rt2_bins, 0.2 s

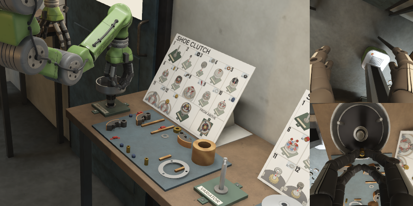R 499 -12 124, 1 1 -100, 100 -1 1, 6, tips 18 -9 147, 18 13 147, -18 6 145, -18 -5 146. L 442 438 168, 0 0 -100, 34 -94 0, 126, tips 18 74 147, 18 -74 147, -18 -74 147, -18 74 147. Base. Camera -272 -1279 762, 54 73 -43, 82 -57 5

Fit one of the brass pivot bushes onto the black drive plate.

0 128 128 126 128 128 128 255 128 125 129 128 134 131 128 133 130 128 124 130 128 128 128 128 128 128 0 128 128 128 128 128 128 128 128 128 128 128 128 128 128 128
